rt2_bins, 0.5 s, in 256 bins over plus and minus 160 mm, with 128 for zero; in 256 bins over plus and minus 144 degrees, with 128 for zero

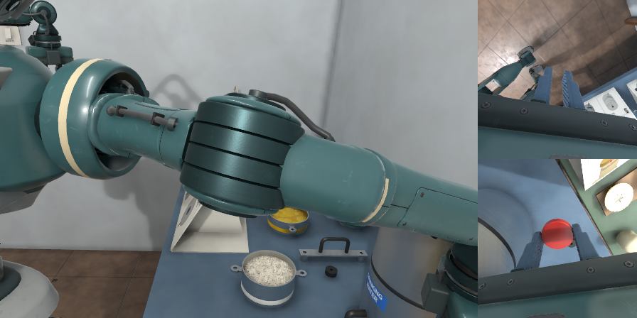R -13 -732 129, 2 0 -100, -99 13 -2, 47. L 451 232 320, -1 0 -100, 80 -59 -1, 18. Base. Camera -379 -522 521, 90 20 -38, 24 -97 5

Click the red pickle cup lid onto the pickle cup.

0 144 165 200 128 128 121 176 128 128 128 128 128 128 214 128 128 128
